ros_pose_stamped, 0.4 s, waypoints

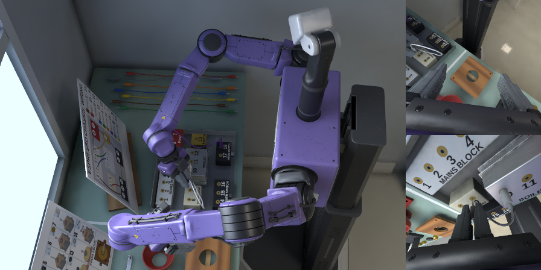R 401 78 89, -41 19 -89, -43 -90 0, 10. L 361 323 249, -59 -39 -71, -55 83 0, 94. Base. Camera 164 906 1624, 11 -55 -83, -99 -15 -3
right_pose: {position: {x: 0.4006, y: 0.0783, z: 0.0895}, orientation: {x: -0.949, y: 0.215, z: 0.225, w: 0.051}}
right_gripper: {position: 0.0104}
left_pose: {position: {x: 0.3612, y: 0.3233, z: 0.2490}, orientation: {x: 0.266, y: -0.884, z: 0.111, w: 0.367}}
left_gripper: {position: 0.0940}
base: {forward: 0.0000, left: 0.0000, turn_left: 0.000}

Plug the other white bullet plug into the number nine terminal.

right_pose: {position: {x: 0.3995, y: 0.0781, z: 0.0766}, orientation: {x: -0.947, y: 0.213, z: 0.233, w: 0.056}}
right_gripper: {position: 0.0000}
left_pose: {position: {x: 0.3610, y: 0.3227, z: 0.2493}, orientation: {x: 0.264, y: -0.886, z: 0.109, w: 0.366}}
base: {forward: 0.0005, left: 0.0000, turn_left: 0.001}
